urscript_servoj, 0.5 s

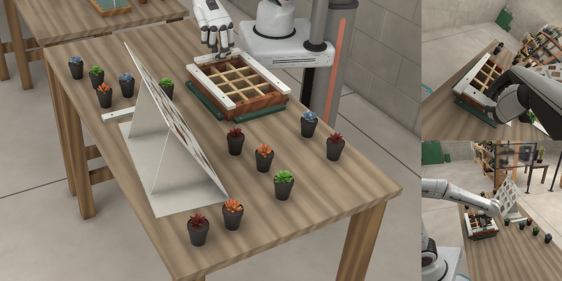R joints -29 -2 126 25 69 -126, 331 308 91, 0 0 -100, -37 93 0, 23, tips 22 42 177, 34 86 178, 9 86 178, -15 61 79, -31 60 72. Torso joints 457. Base. Camera 580 1884 914, -11 -79 -60, -99 13 1
servoj([-0.5136, -0.0272, 2.1964, 0.4363, 1.2088, -2.1963])
rq_move(213)
set_thumb([0.022, 0.042, 0.177])
set_index([0.034, 0.086, 0.178])
set_middle([0.009, 0.086, 0.178])
set_ring([-0.015, 0.061, 0.079])
set_little([-0.031, 0.060, 0.072])
set_torso([0.457])
set_base([0.000, 0.000, 0.0000])

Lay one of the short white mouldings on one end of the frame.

servoj([-0.5199, -0.0153, 2.2113, 0.4509, 1.1728, -2.1859])
rq_move(240)
set_thumb([0.023, 0.061, 0.172])
set_index([0.032, 0.077, 0.175])
set_middle([0.009, 0.077, 0.174])
set_ring([-0.014, 0.060, 0.079])
set_base([0.000, 0.000, 0.0001])
